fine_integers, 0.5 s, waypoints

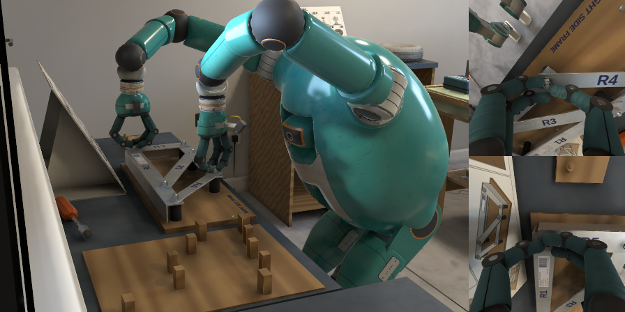R 515 -209 57, 0 0 -100, -100 -7 0, 2, tips 0 -11 129, 12 3 127, -12 13 131. L 388 38 57, 0 -1 -100, 78 63 0, 2, tips 0 13 129, 12 -11 131, -12 -2 127. Base. Camera 830 1262 504, -36 -88 -30, -93 37 1
51486,-20870,5724,-22976,21391,-8,227,0,-1126,12893,1152,321,12723,-1151,1300,13071,38805,3766,5653,13541,28311,-106,225,0,1267,12933,1151,-1135,13120,-1152,-201,12724,0,0,0

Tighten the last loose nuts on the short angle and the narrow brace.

51078,-20746,5753,-10244,29686,-37,0,0,-91,12304,1152,6,12567,-1152,133,12503,38319,3716,5552,25358,18431,-113,0,0,301,12341,1151,-10,12490,-1152,-40,12652,-1,6,-1
